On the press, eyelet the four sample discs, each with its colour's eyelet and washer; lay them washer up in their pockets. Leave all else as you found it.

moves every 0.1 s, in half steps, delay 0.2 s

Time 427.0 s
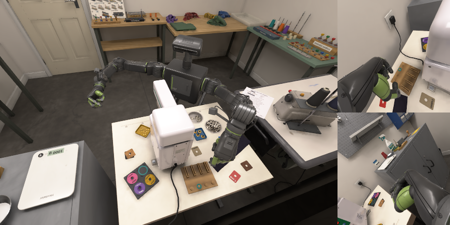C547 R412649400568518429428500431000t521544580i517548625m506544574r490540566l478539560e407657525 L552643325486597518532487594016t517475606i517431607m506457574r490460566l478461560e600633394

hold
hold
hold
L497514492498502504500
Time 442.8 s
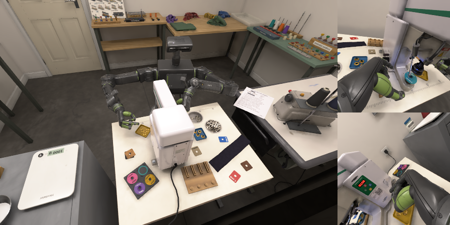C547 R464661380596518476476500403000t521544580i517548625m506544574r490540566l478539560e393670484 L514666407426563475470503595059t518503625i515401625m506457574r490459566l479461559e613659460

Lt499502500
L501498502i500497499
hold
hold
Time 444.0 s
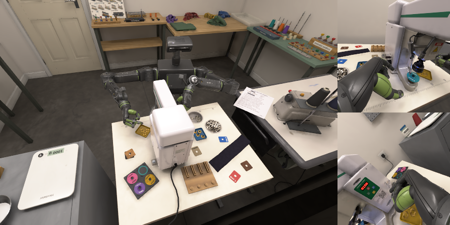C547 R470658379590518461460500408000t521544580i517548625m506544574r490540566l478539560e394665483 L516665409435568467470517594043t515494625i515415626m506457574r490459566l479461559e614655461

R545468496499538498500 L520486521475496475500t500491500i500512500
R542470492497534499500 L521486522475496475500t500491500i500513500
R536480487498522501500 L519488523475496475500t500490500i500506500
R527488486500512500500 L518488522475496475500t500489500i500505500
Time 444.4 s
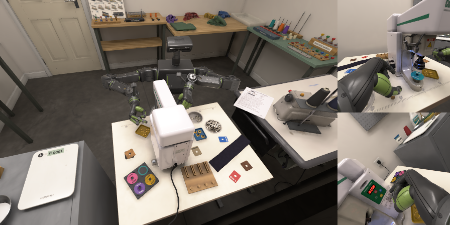C547 R477653378579518441440500420000t521544580i517548625m506544574r490540566l478539560e399664475 L520663413447571454472536589023t515482625i515430626m506457574r490459566l479461559e614650463

R514494492 L518488522474498474500t500497499i500505499m500499499r500500499l500500499
R506498499 L518488522474498474500t500495499i500502499m500499501r500500501l501500500
L520488521475496475500t500497499i500504499m500499500r500501500
L517490520479496478500m500500499r500500499l500500499e499476510
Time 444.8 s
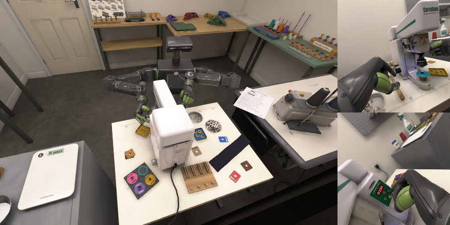C547 R482650375571517432431500428000t521544580i517548625m506544574r490540566l478539560e405661467 L525660417462570440479557580008t515470625i515439626m506457574r490459565l479461559e614645465

L514492515484498482500t500499500i500501500m500501500r499500500l499500500e496480509
L509494511488498489500t500499500i500501500m500500499r500500499l500500499e499488506
L505496504494500494500i500497501m500500501r500500501l500500501
hold
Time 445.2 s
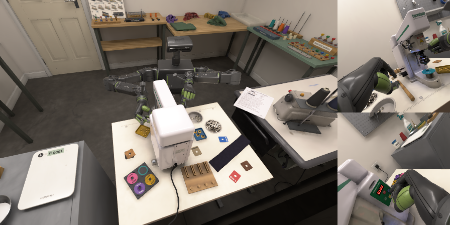C547 R482650375571517432431500428000t521544580i517548625m506544574r490540566l478539560e405661467 L528658420476565428488571569004t515468624i516442625m506456573r490460565l479461559e614641467

L503498501
hold
R504498500e502494499
R511498491e511488491
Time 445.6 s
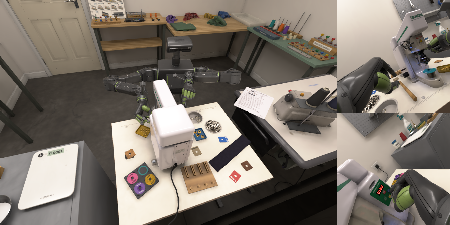C547 R482650375571518432431500428000t521544580i517548625m506544574r490540566l478539560e405662467 L529658421477564427490573567005t515467624i516439626m506456574r490460566l478461560e614640468

R518496484e515492483
R519496488i499500500
R517496494i499502501
R508496505i499504501
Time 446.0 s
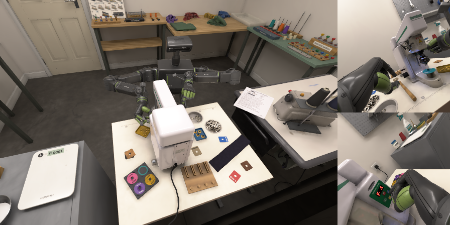C547 R482651374571518431430500428000t521544580i518544623m506544574r490540566l478539560e406660466 L528658421477564427491574567005t515467624i516439626m506456574r490460566l478461560e614640468

R501494513i499506502
R498496508
Ri499504501
R499498503i499505501
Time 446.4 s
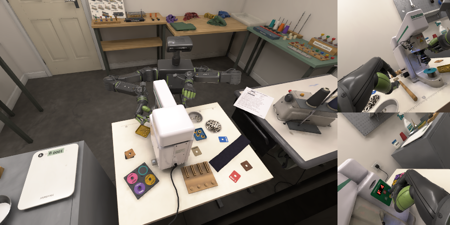C547 R483650375571518432431500427000t521544580i517547624m506544574r490540566l478539560e405661467 L529658421477564427490573567005t515467624i516439626m506456574r490460566l478461560e614640468

Ri499503501
R499498506i500502501
R486498516i500501500
R470500528501496502500i500499500
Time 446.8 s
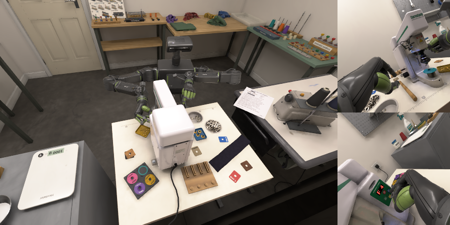C547 R482650375571518432431500427000t521544580i517548625m506544574r490540566l478539560e405661467 L529658421477564427490573567005t515467624i516439626m506456574r490460566l478461560e614640468

R452508537502488503500
R436516540503478505500
R427522541505470508500
R425526547505468508500
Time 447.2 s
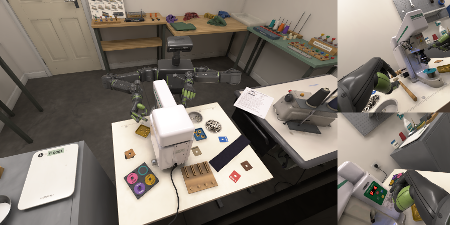C547 R474652381575520437436500424000t521544580i517548625m506544574r490540566l478539560e399663475 L529658421477564427490573567005t515467624i516439626m506456574r490460566l478461560e614640468

R428530554504470507500
R433532563504472507500
R442534569503474508500
R448538575503476508500
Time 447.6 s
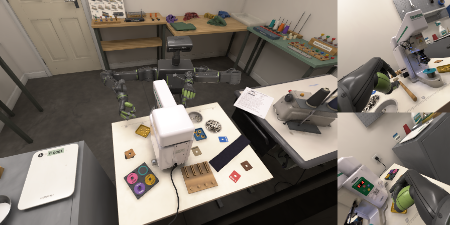C547 R458659392586526456454500411000t521544580i517548625m506544574r490540566l478539560e389669495 L529658421477564427490573567005t515467624i516439626m506456574r490460566l478461560e614640468

R453544576504478510500
R459552575503478512500e499532571
R472566565504478518500e503534557
R483578553505480523500e504522540
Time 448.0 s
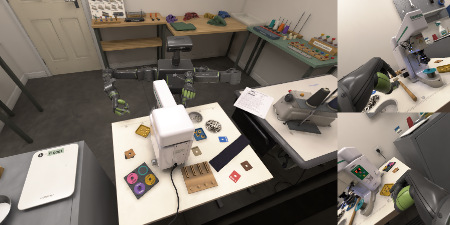C547 R446668409590532470469500405000t521544580i517548625m506544574r490540566l478539560e386674513 L529658421477564427490573567005t515467624i516439626m506456574r490460566l478461560e614640468

R498588534505484527500e503510527
R508596521507486531500
R517596513506488532500
R520598509506490532500
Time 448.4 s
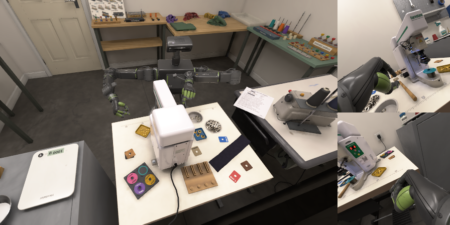C547 R443687419586548483482499402000t521544580i517548625m506544574r490540566l478539560e387680524 L529658421477564427490573567005t515467624i516439626m506456574r490460566l478461560e614640468

R521598508506492532500
R521598508504492533500
R523598507504490533500
R523596507503490531500
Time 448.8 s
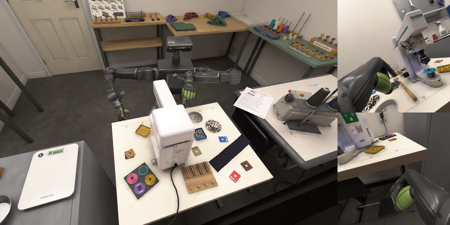C547 R446710421573568491489499401000t521544580i517548625m506544574r490540566l478539560e386678522 L529658421477564427490573567005t515467624i516439626m506456574r490460566l478461560e614640468

R526598507501490528500
R526596507498490527500
R528596506497490525500
R528592506493490523500
